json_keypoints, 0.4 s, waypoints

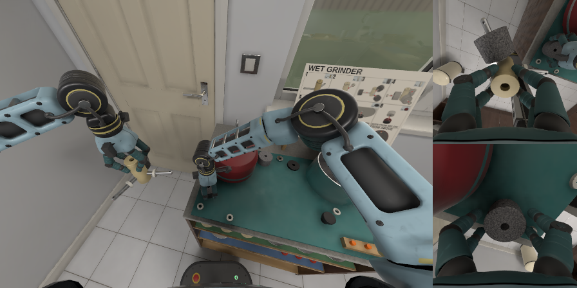R 419 31 870, 0 -1 -100, -99 -17 0, 72, tips 19 -44 131, 19 44 131, -19 44 131, -19 -44 131. L 386 241 1090, 0 0 -100, 11 -99 0, 18, tips 19 18 130, 19 -17 130, -19 -16 130, -19 16 130. Base. Camera 135 2 1442, 68 -1 -73, -1 -100 0
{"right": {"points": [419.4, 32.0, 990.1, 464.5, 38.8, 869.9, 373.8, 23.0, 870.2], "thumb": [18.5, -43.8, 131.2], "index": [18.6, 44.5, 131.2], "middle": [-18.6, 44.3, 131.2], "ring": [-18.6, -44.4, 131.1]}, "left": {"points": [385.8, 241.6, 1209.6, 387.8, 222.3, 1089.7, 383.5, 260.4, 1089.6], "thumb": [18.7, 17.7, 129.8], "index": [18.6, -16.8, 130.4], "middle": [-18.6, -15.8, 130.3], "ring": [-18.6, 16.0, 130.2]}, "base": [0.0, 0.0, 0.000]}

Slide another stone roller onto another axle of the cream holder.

{"right": {"points": [418.6, 31.5, 982.3, 464.1, 38.6, 862.3, 373.4, 22.8, 862.3], "thumb": [18.8, -44.1, 131.5], "index": [18.6, 44.2, 131.3], "ring": [-18.6, -44.8, 131.0]}, "left": {"points": [384.8, 240.9, 1212.1, 386.6, 229.6, 1092.1, 384.0, 252.5, 1092.1], "thumb": [16.7, -6.5, 118.6], "index": [25.6, 22.2, 104.4], "middle": [-11.6, 22.3, 104.2], "ring": [-11.6, -22.0, 105.2]}, "base": [-0.1, 0.0, 0.000]}
